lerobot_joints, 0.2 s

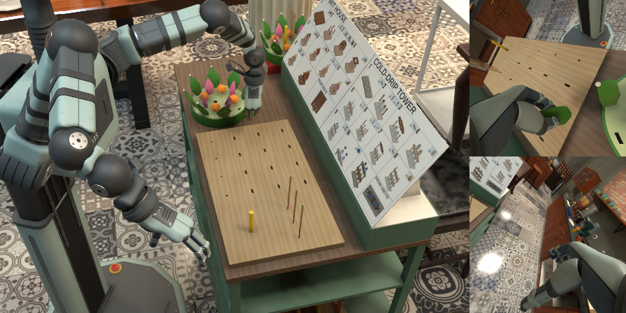R joints 155 -19 -61 119 -61 -15 -7, 443 -330 438, 0 0 -100, 100 0 0, 81, tips 13 -10 103, 18 89 104, 3 90 105, -11 90 102. L joints 107 27 -43 78 -53 -26 -93, 393 498 107, -7 39 -92, -17 90 39, 6, tips 13 -28 104, 20 -47 105, 6 -46 105, -8 -34 52. Torso joints 792. Base. Camera 695 -876 1214, -19 71 -68, 97 24 -2
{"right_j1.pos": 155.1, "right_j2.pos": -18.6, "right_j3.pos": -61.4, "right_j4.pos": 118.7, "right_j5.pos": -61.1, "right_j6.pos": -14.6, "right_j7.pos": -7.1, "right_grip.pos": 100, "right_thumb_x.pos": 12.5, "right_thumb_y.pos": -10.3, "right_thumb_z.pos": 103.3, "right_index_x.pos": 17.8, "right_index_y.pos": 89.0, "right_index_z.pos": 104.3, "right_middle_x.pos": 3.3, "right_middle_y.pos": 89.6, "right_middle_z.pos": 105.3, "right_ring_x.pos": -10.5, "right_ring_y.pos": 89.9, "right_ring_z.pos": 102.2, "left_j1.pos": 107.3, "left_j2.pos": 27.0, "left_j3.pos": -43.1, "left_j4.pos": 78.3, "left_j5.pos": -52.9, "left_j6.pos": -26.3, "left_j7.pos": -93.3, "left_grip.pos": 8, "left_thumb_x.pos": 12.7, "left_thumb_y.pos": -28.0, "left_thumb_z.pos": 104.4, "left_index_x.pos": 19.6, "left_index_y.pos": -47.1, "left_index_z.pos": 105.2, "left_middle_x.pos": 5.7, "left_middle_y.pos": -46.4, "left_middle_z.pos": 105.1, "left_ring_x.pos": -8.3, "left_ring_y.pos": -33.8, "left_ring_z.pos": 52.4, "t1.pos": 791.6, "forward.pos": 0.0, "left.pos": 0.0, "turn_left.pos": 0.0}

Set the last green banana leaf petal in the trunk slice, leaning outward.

{"right_j1.pos": 155.1, "right_j2.pos": -18.6, "right_j3.pos": -61.4, "right_j4.pos": 118.7, "right_j5.pos": -61.1, "right_j6.pos": -14.6, "right_j7.pos": -7.1, "right_grip.pos": 100, "right_thumb_x.pos": 12.5, "right_thumb_y.pos": -10.3, "right_thumb_z.pos": 103.3, "right_index_x.pos": 17.8, "right_index_y.pos": 89.0, "right_index_z.pos": 104.3, "right_middle_x.pos": 3.3, "right_middle_y.pos": 89.6, "right_middle_z.pos": 105.3, "right_ring_x.pos": -10.6, "right_ring_y.pos": 89.9, "right_ring_z.pos": 102.2, "left_j1.pos": 108.9, "left_j2.pos": 30.0, "left_j3.pos": -42.6, "left_j4.pos": 78.4, "left_j5.pos": -51.0, "left_j6.pos": -25.9, "left_j7.pos": -87.3, "left_grip.pos": 0, "left_thumb_x.pos": 12.6, "left_thumb_y.pos": -31.2, "left_thumb_z.pos": 103.6, "left_index_x.pos": 19.3, "left_index_y.pos": -45.7, "left_index_z.pos": 104.7, "left_middle_x.pos": 5.5, "left_middle_y.pos": -44.1, "left_middle_z.pos": 104.1, "left_ring_x.pos": -8.3, "left_ring_y.pos": -33.8, "left_ring_z.pos": 52.3, "t1.pos": 791.6, "forward.pos": 0.0, "left.pos": -0.1, "turn_left.pos": 0.0}
